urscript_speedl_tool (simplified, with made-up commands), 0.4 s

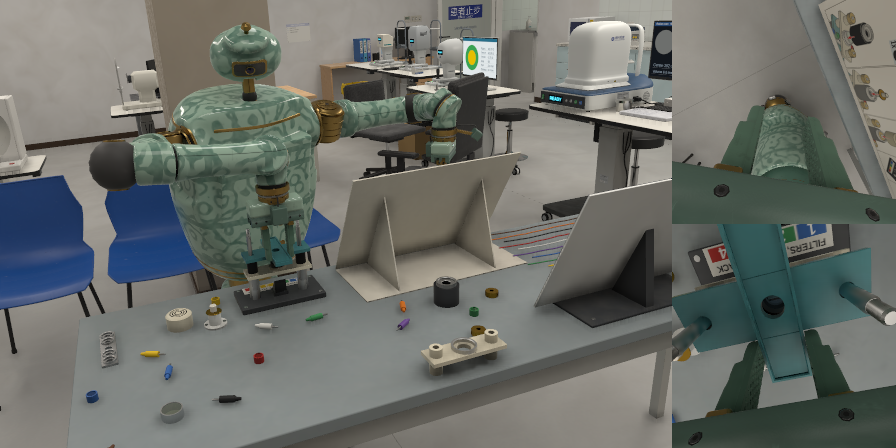R -152 478 1165, 0 100 1, 94 0 34, 37. L 260 462 1537, -1 100 0, -34 -1 -94, 35. Base. Camera 603, -2 34 94, 100 7 0

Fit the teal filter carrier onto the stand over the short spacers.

right: speedl(in_tool([0.000, -0.001, 0.013, -0.01, -0.01, 0.00]), a=5)
right: rq_move(193)
left: speedl(in_tool([0.000, 0.000, 0.000, 0.00, 0.00, 0.00]), a=5)
left: rq_move(173)
set_base([0.000, 0.000, 0.000])
